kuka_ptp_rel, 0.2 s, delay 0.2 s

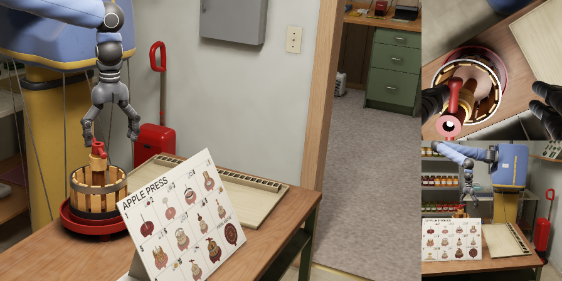R joints 111 59 -122 122 -73 2 80, 617 -371 261, 0 0 -100, 34 94 0, 116, tips 0 -70 177, 15 68 178, -15 68 178. Torso joints 846. Camera 1909 -1496 948, -58 72 -37, 77 64 5

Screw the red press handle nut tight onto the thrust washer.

PTP_REL {A1 0.45, A2 -1.27, A3 -0.71, A4 0.05, A5 0.75, A6 0.23, A7 1.12}
GRIP(114.0)
